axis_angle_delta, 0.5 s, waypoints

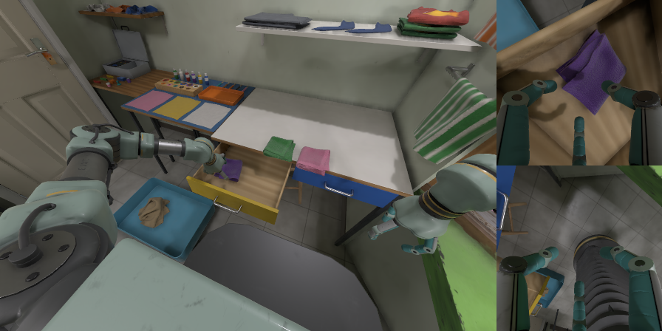R 393 -265 861, 0 0 -100, -100 0 0, 72, tips 0 -44 146, 38 22 147, -38 22 147. L 538 354 691, 39 -1 -92, 92 -1 39, 77, tips 0 46 147, 40 -23 147, -40 -23 146. Base. Head 22 48. Camera 98 30 1321, 62 25 -75, 37 -93 0

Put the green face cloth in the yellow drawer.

right position: 0.0 0.0 0.0; rotation: 0.07 1.00 -0.03 0.1; gripper: 7.2; thumb: 0.0 0.0 0.0; index: 0.1 0.0 0.0; middle: 0.0 0.0 0.0
left position: -0.1 0.0 4.4; rotation: 0.02 -1.00 0.00 4.4; gripper: 7.6; thumb: 0.0 0.0 0.0; index: 0.0 0.0 0.0; middle: 0.0 0.0 0.0
base: 0.0 0.0 0.0
head: -0.1 0.0
